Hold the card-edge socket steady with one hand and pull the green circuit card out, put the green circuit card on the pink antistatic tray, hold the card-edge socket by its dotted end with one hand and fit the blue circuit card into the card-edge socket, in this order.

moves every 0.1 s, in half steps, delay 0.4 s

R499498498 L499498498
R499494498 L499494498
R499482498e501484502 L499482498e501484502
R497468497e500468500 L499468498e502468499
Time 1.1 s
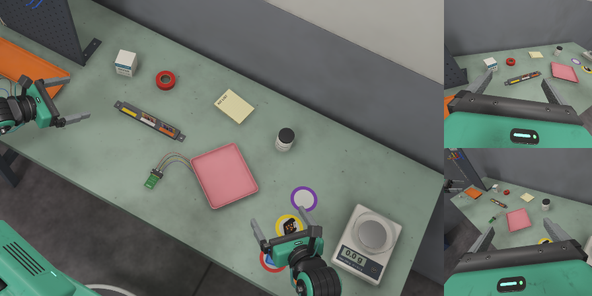C565 R553805350472548583595506529110e568830228 L426822436577540549553502415110e311849379

R497454497e500454500 L497454497e500456500
R497446497e504448502 L497444497e502454506
R499446498e505448503 L497444500e504454507
R499452498e503454500 L499454498e503458503
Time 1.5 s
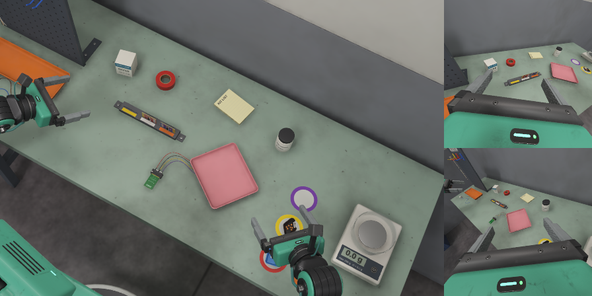C565 R554803350472548583595506529110e568829228 L427820436577540549553502415110e311848379

R499458498e500458500 L499460498e500460500
R499456498e500458500 L499458498e500458500
R497454497e501454502 L499454498e501456502
R497456497e500456500 L499456498e503458500
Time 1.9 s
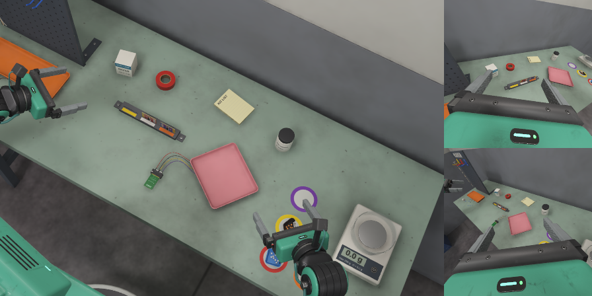C565 R553793350472548583595506529110e568819228 L426810436577540549553502415110e311838380

R499458498e500458500 L497458497e502460499
R499466498e497466500 L497466497e499464493
R499480498e497478500 L499480498e499476493
hold
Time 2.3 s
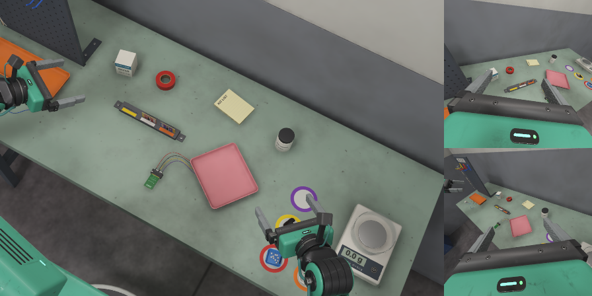C565 R554783350472548583595506529110e568810228 L426800436577540549553502415110e311829380

hold
hold
hold
R496500501500500500460 L497498497502500499460
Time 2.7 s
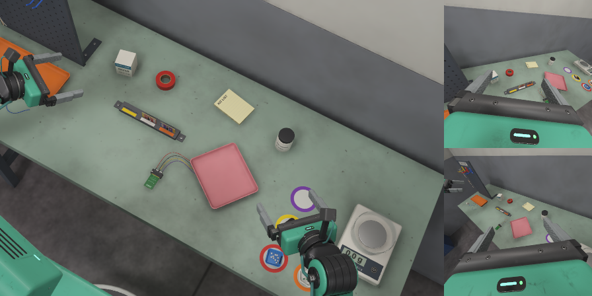C565 R554778350472548583595506529110e567803228 L426795436577540549553502415110e311822379

R494514518494504499460 L503498495507506502460
R493532539490510500460 L512500493514514504460
R493550560486516501469e528460534 L519502492519522505460
R490562573483518501500e526492566 L522504489522526505466
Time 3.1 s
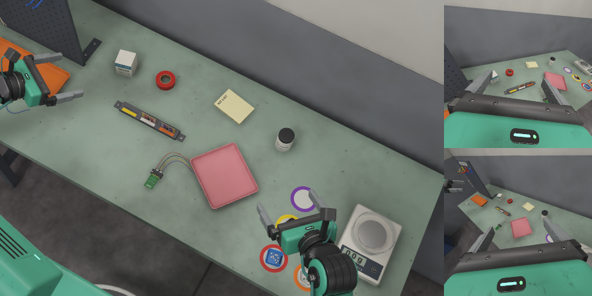C565 R554778350472548583595506529110e567803228 L427795436577540549553502415110e311822379

R484566578480520501500e519528598 L523504487524528507500
R474568578480520501500e506552614 L523506487525528508500
R463568575482520500500 L521506485526528507500
R454568569482520500500 L522508482525528505500
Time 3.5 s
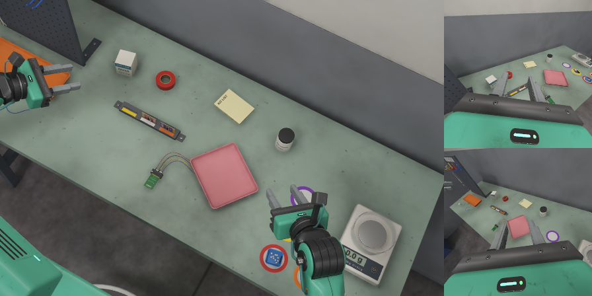C565 R552786360478555580597509521045e571797231 L430796434582537544543513410033e310820379

R444568564482518500500 L520510481525528505500
R437568559483518498500 L519512482526528507500
R432566553484516500500 L518512480526530507500
R428564544483516501500 L516514479526530507500
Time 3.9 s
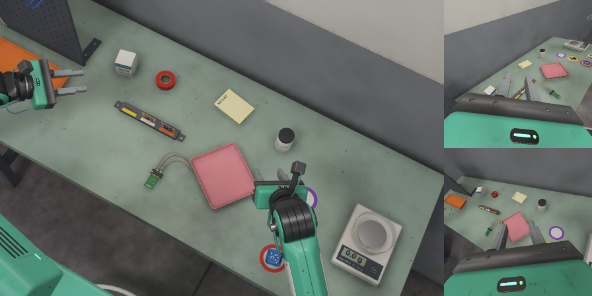C565 R547801376488566574599511506045e573805252 L435797432588535533523531408031e309817381

R421564536483516501500 L513516479526528507500
R418562529484516500500 L513518479526528507500
R413560523484516500500 L512520477526528507500
R412558516484516500500 L512522477526528507500
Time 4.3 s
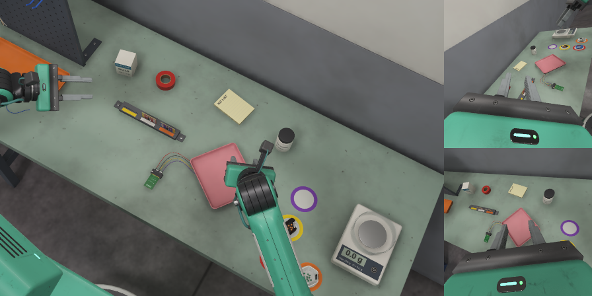C565 R535814388496574567599511494045e568815274 L439800429591534522504547412031e309814383

R408558508484516500500 L509524477525530508500
R405556501483516501500e448524566 L508526478525530508500
R404554494483516501500e467498566 L505528478526528507500
R405550488483516501500e481474568 L503528479526528507500
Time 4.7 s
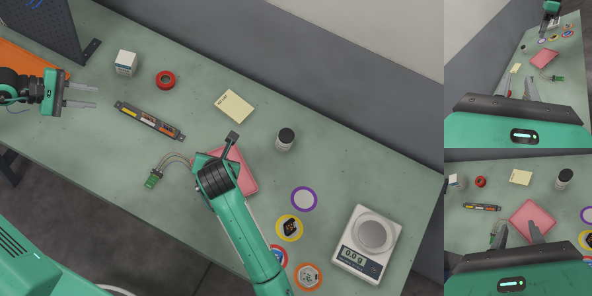C565 R518828395503582557598510481045e559823291 L442804425593536510484562423031e310814384

R404548478483518501500e482464569 L503530479526528507500
R405548469481518502500e476464572 L503532479525528508500
R408550467480516501500e472466573 L499532480525528508500
R413550470483516501500e469464569 L499532483526530507500
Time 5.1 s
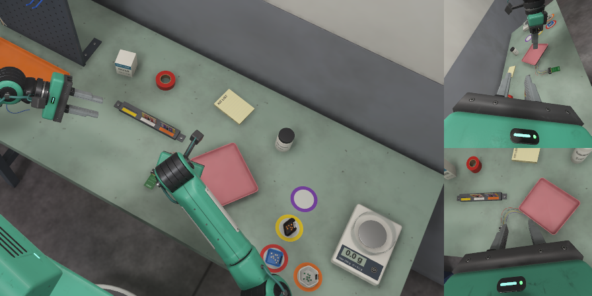C565 R496842395510589545594506467045e548828305 L443811420591540496464575444031e313816385

R442554483488512502500e477472547 L497534484526530507500
R477556498494506502500e488492517 L497536484525528508500
R497538503 L496538485526528510500
L494536487528528508500
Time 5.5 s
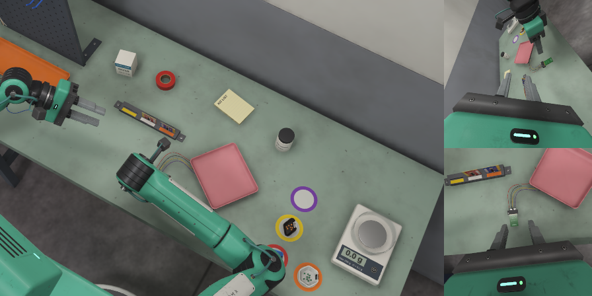C565 R476852390515594531589501455045e544820320 L444818417587547485451581468031e315818386

R502498499 L493536488526528507500
L491538489525528508500
L492532491522524508500
L494524492518518506500
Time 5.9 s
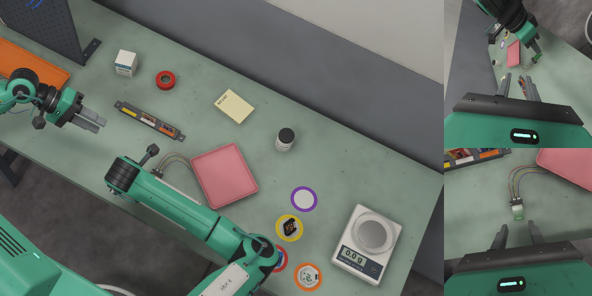C565 R470862390515595527587500451045e540818326 L443826414580555477442582495031e318819388

L498514494510510502500
hold
hold
hold
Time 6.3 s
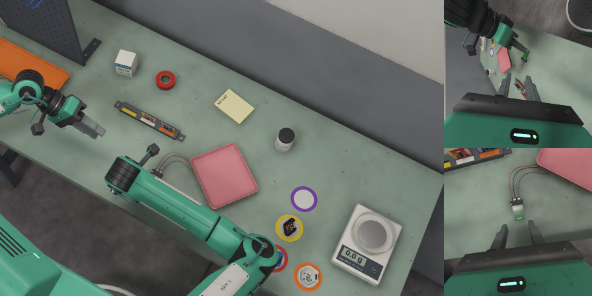C565 R470862390515595527587500451045e540818326 L441833413573563472440578519031e319819389

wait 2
R502498496 L502496496
R501496494
L502496496
R500498497
hold
